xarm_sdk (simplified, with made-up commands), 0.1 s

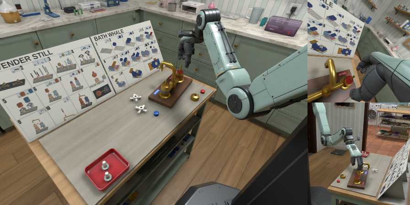R 110 -627 164, 0 -1 -100, -9 -100 1, 66, tips 19 14 148, 31 98 150, 8 98 150, -13 49 79. Base. Camera 466 115 561, -20 -73 -65, -97 23 4
arm.set_servo_cartesian([110.3, -627.3, 164.2, 179.5, -0.1, -4.9])
arm.set_gripper_position(484)
arm.move_thumb(18.9, 13.7, 148.3)
arm.move_index(30.7, 98.5, 149.9)
arm.move_middle(8.2, 98.4, 149.8)
arm.move_ring(-13.4, 48.5, 79.5)
base.move(0.0, 0.0, 0.0)

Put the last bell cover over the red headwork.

arm.set_servo_cartesian([99.4, -582.4, 158.2, 180.2, 0.2, -7.9])
arm.set_gripper_position(488)
arm.move_thumb(18.9, 13.8, 148.3)
arm.move_index(30.8, 98.0, 149.9)
arm.move_middle(8.1, 98.2, 149.8)
arm.move_ring(-13.4, 49.0, 79.1)
base.move(0.1, 0.0, 0.0)
